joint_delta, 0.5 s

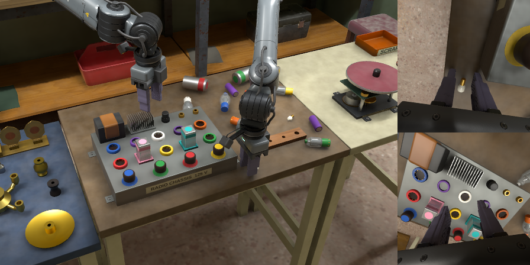R joints -28 21 -25 115 -28 -79 21, 190 -148 173, 0 0 -100, -62 79 0, 48. L joints 13 -2 -35 47 -11 -59 134, 384 59 22, 0 1 -100, -100 0 0, 29. Torso joints 725. Base. Camera 1132 -442 880, -70 32 -64, 41 91 2

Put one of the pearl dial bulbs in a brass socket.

R500500501500500500500500 L512490498462507523494471 B500500500
